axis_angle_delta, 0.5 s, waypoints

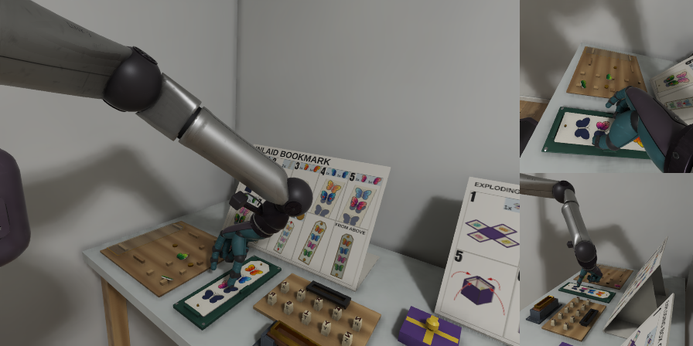R 516 -90 42, -35 21 -91, 62 78 -6, 42, tips 15 7 125, 15 84 125, 7 44 74, -10 40 66, -21 39 59. Base. Camera -6 -306 423, 93 25 -26, 27 -96 4

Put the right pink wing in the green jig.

position: 4.2 1.7 0.5; rotation: -0.32 -0.03 -0.95 23.1; gripper: 1.7; thumb: 0.0 1.8 0.0; index: 0.0 -1.5 0.0; middle: 0.0 0.0 0.0; ring: 0.0 0.0 0.0; little: 0.0 0.0 0.0
base: 0.0 0.0 0.0
